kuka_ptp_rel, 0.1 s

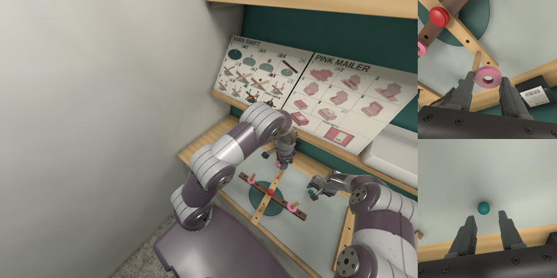R joints -5 49 29 63 -3 21 6, 609 -149 66, 30 1 -95, -1 100 1, 38. L joints -13 28 23 85 17 31 -46, 531 51 192, 21 -20 -96, 70 71 1, 43. Torso joints 800. Base. Camera 0 54 813, 47 46 -75, 70 -72 0

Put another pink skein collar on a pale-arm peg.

R: PTP_REL {A1 -0.02, A2 -0.02, A3 0.01, A4 0.02, A5 -0.04, A6 -0.01, A7 0.05}
L: PTP_REL {A1 -0.56, A2 0.33, A3 -0.11, A4 -0.73, A5 0.90, A6 0.88, A7 -2.89}
L: GRIP(32.9)
